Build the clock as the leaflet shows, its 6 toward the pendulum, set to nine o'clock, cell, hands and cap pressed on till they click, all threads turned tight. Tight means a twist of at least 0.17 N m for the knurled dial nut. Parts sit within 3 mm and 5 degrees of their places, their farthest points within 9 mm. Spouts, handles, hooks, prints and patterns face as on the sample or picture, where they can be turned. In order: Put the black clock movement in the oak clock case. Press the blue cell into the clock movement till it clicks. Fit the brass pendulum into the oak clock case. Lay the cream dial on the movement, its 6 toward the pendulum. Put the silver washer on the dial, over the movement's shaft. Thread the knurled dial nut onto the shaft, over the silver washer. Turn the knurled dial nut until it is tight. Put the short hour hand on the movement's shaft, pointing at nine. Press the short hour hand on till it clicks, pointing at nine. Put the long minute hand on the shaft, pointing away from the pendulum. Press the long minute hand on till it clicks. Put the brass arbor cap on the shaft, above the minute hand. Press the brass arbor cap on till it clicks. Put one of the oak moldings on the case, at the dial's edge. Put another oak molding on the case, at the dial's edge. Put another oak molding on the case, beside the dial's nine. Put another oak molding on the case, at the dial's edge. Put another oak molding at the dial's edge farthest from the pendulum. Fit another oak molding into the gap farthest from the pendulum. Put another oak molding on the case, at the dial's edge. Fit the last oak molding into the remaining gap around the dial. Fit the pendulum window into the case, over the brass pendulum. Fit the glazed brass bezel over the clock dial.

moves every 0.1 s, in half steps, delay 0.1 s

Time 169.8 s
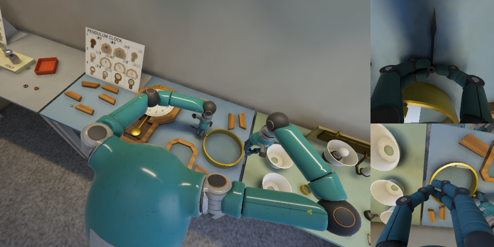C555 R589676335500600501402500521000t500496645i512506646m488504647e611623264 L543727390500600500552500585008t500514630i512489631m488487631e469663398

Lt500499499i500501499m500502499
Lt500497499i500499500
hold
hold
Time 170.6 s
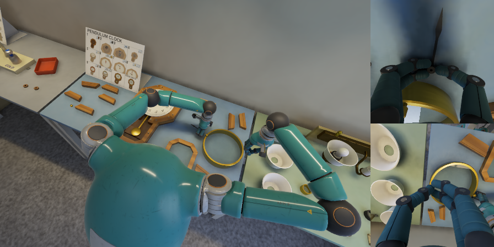C555 R589676335500600500402500521000t500496645i512506646m488504647e611623264 L543726390500600500552500585008t500514629i512490630m488487630e469663398

L500480500
L500476500
L500466500
L498442502500502500500
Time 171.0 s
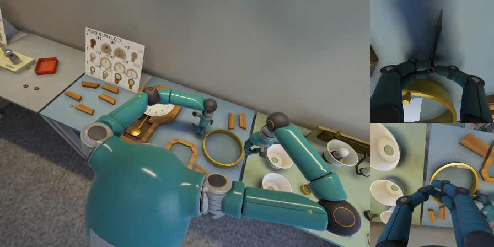C555 R589676335500600501402500521000t500496645i512506646m488504647e611623264 L543722390500600500552500585008t500514629i512490630m488487630e469661399

L491424507500506500500
L461432524500522500500
L432454543500538500500t500499500i500501499
L413476556500550502500
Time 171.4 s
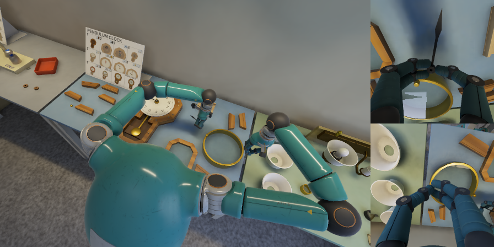C555 R589676335500600501402500521000t500496645i512506646m488504647e611623264 L535707395501600500565499576008t500514629i512490630m488487630e461652404

L406492563500554502500
L404500563498556502500
L404502563500558502500
L404502563500556502500
